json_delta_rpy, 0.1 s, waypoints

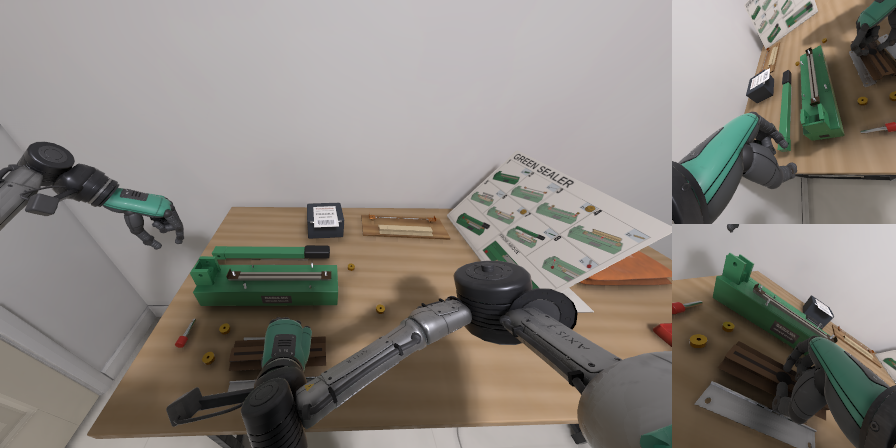R 369 38 26, 23 9 -97, 96 -16 22, 9, tips 16 30 107, 18 63 109, 7 45 62, -10 43 56, -22 42 51. L 610 275 142, 0 0 -100, -24 97 0, 14, tips 15 -26 124, 15 -67 125, 6 -43 74, -10 -40 66, -21 -39 59. Base. Head -12 29. Camera 152 -18 495, 78 -18 -60, -20 -98 3

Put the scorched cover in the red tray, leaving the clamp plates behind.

{"right": {"position": {"x": 1.9, "y": -0.1, "z": 7.8}, "rotation": {"roll": 2.4, "pitch": 12.3, "yaw": 0.3}, "grip": 0.00, "thumb": {"thumb_x": -0.1, "thumb_y": 7.6, "thumb_z": -4.5}, "index": {"index_x": 2.2, "index_y": -9.3, "index_z": -4.9}, "middle": {"middle_x": 0.0, "middle_y": 0.1, "middle_z": 0.0}, "ring": {"ring_x": -0.1, "ring_y": 0.3, "ring_z": -0.2}, "little": {"little_x": 0.6, "little_y": -0.8, "little_z": -0.1}}, "left": {"position": {"x": -0.4, "y": -0.4, "z": 0.7}, "rotation": {"roll": 0.1, "pitch": 0.1, "yaw": 0.5}, "thumb": {"thumb_x": 0.2, "thumb_y": -0.4, "thumb_z": 0.0}, "index": {"index_x": -0.1, "index_y": 0.1, "index_z": 0.0}, "middle": {"middle_x": 0.4, "middle_y": 0.4, "middle_z": -0.4}, "ring": {"ring_x": -0.1, "ring_y": -0.1, "ring_z": -0.6}, "little": {"little_x": 0.6, "little_y": 0.0, "little_z": -0.5}}, "base": {"forward": -0.4, "left": -0.1, "turn_left": 0.0}}
